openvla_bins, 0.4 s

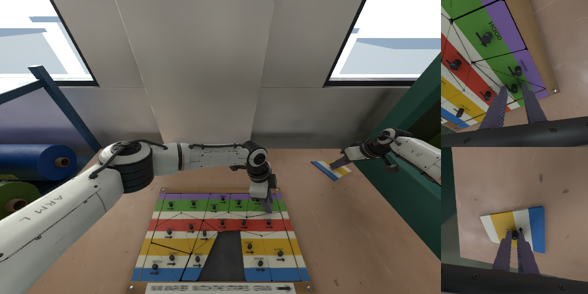R 552 88 708, -5 44 90, -99 8 -9, 12. L 182 218 554, 35 77 53, 34 -63 70, 31. Base. Head 0 42. Camera 564, 0 -74 -67

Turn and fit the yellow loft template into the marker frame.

128 122 122 128 128 128 0 128 121 122 128 128 128 63 128 128 128 128 128
